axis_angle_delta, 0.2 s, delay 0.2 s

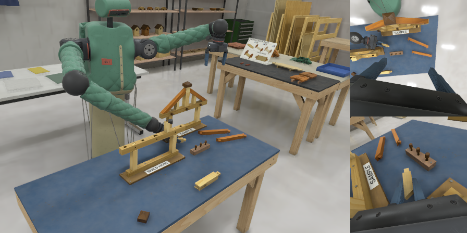R 593 300 795, 13 81 -57, 99 -16 0, 21. L 530 530 1252, 0 0 -100, 0 100 0, 110. Base. Camera 1867 -348 1651, -81 39 -44, 40 91 8

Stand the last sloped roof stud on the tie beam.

right position: 0.6 -4.0 10.0; rotation: 0.00 0.67 0.75 0.7; gripper: 0.0
left position: 0.0 0.0 0.0; rotation: -0.94 0.32 -0.13 0.1
base: 0.0 0.0 0.0
